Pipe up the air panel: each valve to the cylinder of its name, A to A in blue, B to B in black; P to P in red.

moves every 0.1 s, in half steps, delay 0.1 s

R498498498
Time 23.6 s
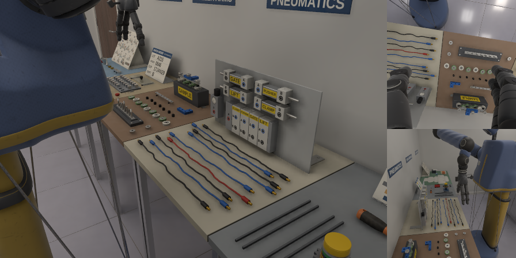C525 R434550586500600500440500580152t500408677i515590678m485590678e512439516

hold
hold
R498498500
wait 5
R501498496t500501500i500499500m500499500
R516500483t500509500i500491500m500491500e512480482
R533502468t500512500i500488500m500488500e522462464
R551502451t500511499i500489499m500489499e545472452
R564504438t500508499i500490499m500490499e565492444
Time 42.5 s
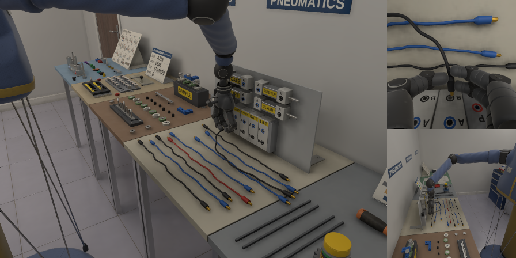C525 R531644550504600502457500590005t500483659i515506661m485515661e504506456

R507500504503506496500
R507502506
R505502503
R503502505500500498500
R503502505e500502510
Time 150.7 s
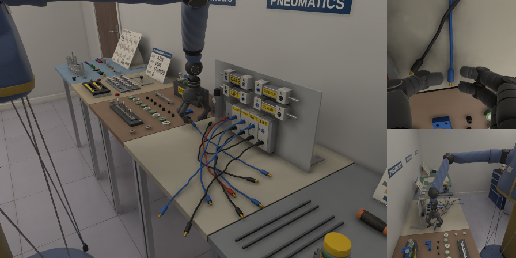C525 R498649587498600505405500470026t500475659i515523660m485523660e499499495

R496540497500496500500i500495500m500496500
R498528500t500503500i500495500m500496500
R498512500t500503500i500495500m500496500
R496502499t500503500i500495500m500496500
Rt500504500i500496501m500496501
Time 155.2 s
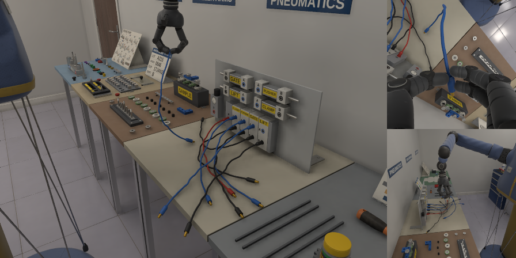C525 R475567577490599507407489535005t500484659i515506660m485516661e499451468

R556552428501526504500e514546413
R556554426501528504500e512556411
R556552428502528502500e510566410
R556554428502526502500e504560409
R556552428502526502500e499550416
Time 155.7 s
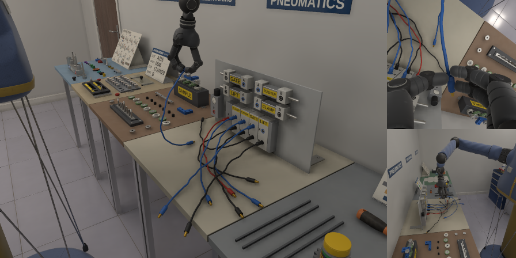C525 R490582557488599511419484557005t500483659i515506661m485516661e502465444

R554552427504528503500e493546413
R554554427504528503500e491542416
R556552428504528503500
R559548431504528503500t500505498
R563548431504526503500
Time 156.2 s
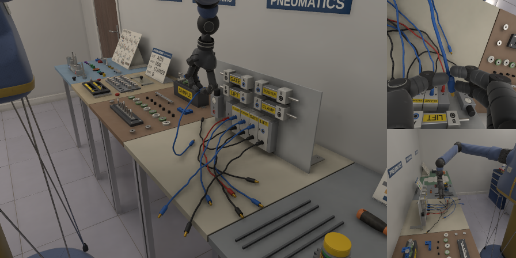C525 R506597537488598517437479575005t500483659i515506661m485516661e500477421

R571542435502526502500e487528446
R578534440502522500500e488520459
R583530446502516500500e491522465
R586530450e497516485
R588530459500504498500
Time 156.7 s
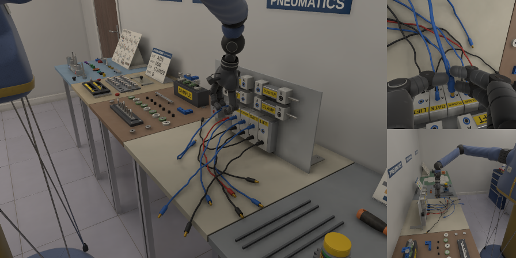C525 R527609519490597522455476586005t500483659i515506661m485516661e497484408

R584540470
R574556478t500506497i500495497m500494497
R556560495t500507497i500494497m500493497
R536560505t500508496i500494496m500492496
R518550512i500493496e512528539
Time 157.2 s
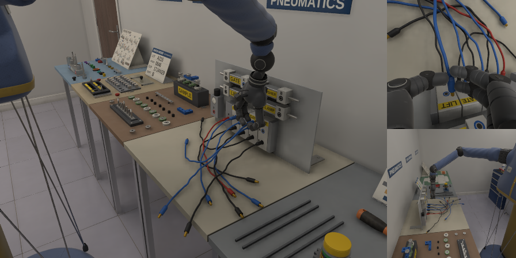C525 R549622511490597522456476587005t500484659i515506661m485516661e499490413

R508536512500500498500t500509495m500491495e508518532
R501518506
Rt500508496m500492496
Rt500505498i500496498m500494498
Rt500504498m500495498
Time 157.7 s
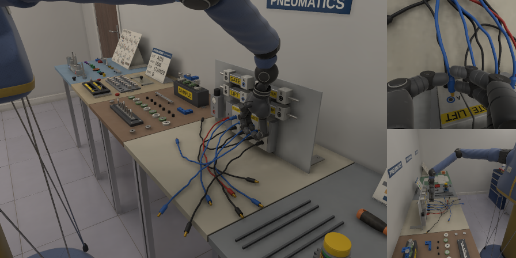C525 R552631513490597522456476587004t500484659i515506660m485516661e500494418

hold
hold
hold
hold
R503498505500506500500
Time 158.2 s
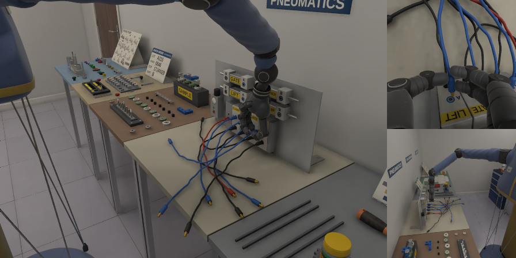C525 R552631513490597522456476587005t500483659i515506661m485516661e500494418

R511500508500512500500
R510500510500512500500
R508500510500510500500
R505500507500508500500
R503502505
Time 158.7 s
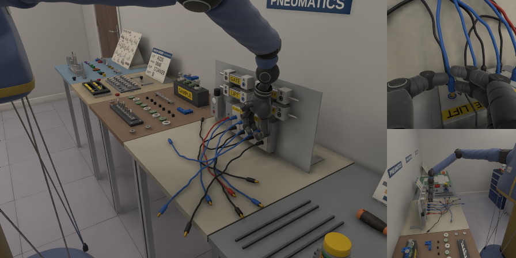C525 R555632515492597523464476590005t500483659i515506661m485516661e501495420

R501504504
R501502504
R503498505
R505496507
hold
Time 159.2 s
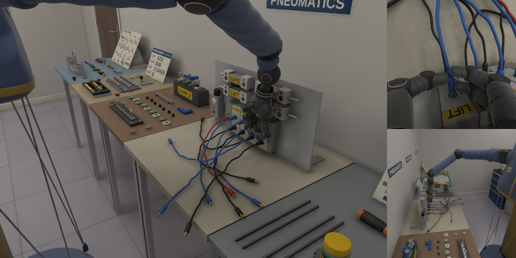C525 R556633516492597523465476591005t500483659i515506661m485516661e501496422

Rt500506497i500495497m500494497
Rt500507497m500493497
Rt500508496i500494496
Rt500510495i500492495m500491496
R502496502503496496500t500515491i500488492m500487493
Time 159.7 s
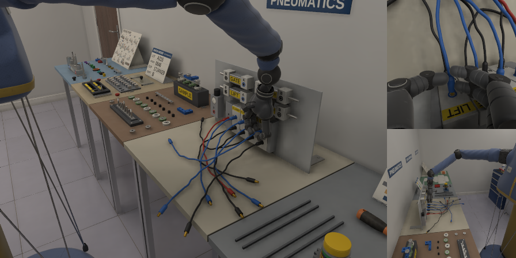C525 R556634516492597523465476591005t500484659i515506661m485516661e501496422

R502496502504494491500t500516490i500487491m500485492
R504496503504492489500t500516490
R505494505505492487500i500487492
R509494508
R510492510
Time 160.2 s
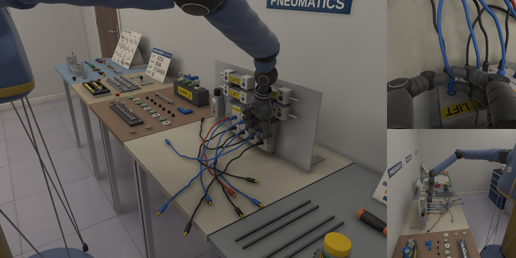C525 R557634516499597526458476588003t500485658i515505660m485515661e500497418

R514490513
R515490515
R517492516
R514494513
R514490511
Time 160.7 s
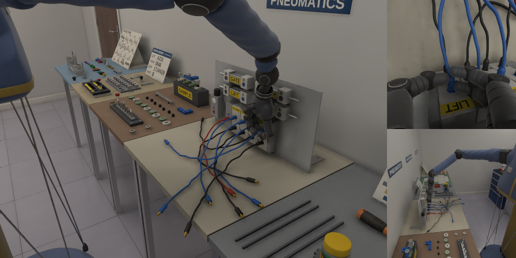C525 R559634517499597526458476588002t500485658i515504660m485515661e501497420

R514490511500500498500
R509492508
R501494504
R498494502
R496494501
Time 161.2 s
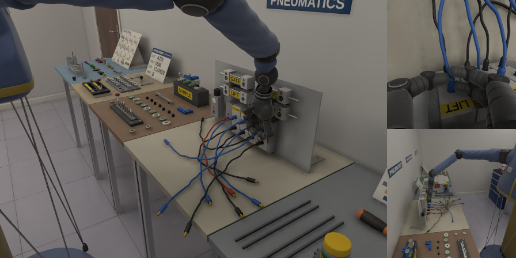C525 R559634517500597526458476588002t500485658i515504660m485515661e500497419

hold
Rm500486492
hold
hold
R497496504t500514492i500490493m500488493
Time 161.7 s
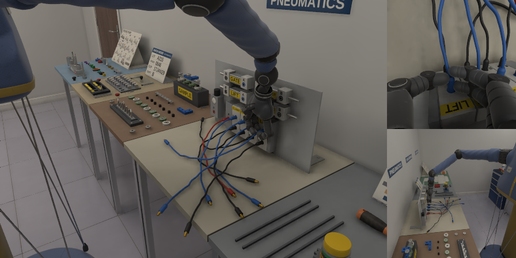C525 R559634517499597526458476588002t500485658i515504660m485515661e500497418

Rt500505496i500501497m500496496
R498496502t500495500i500514500m500505499
R496496501t500491500i500518500m500509499
Rt500490501i500517501m500509500
R495492497i500509501m500508501e501496504
R492478490498504500500t500498500i500503500
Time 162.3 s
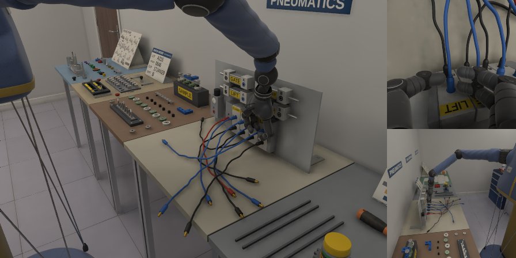C525 R558634517500597526458476587022t500477658i515521660m485522659e500497418

R487464483498510500500m500501500
R470460469494520499500t500501500m500499500
R450462455492530500500m500498500
R439472451490536500500e480490447
R435486448490538500500e483492454
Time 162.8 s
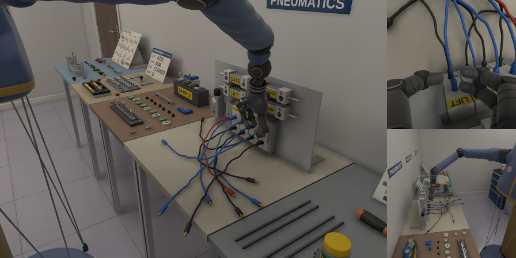C525 R552626511504597522471480593027t500475658i515524660m485524660e497493409

R441504441489538502500
R454516435489536502500
R472530429489536504500
R492538431489538504500
R503546435491538504500
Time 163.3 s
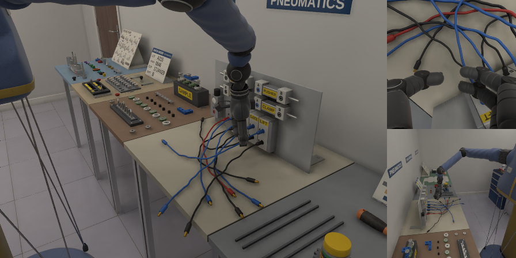C525 R540628494509599511505488599026t500475658i515524660m485524660e493493397

R509552437491536504500e501522504
R512552441491536504500e504522511
R510550451491534504500e507524518
R506548462493526503500e507524518
R505540475496518501500
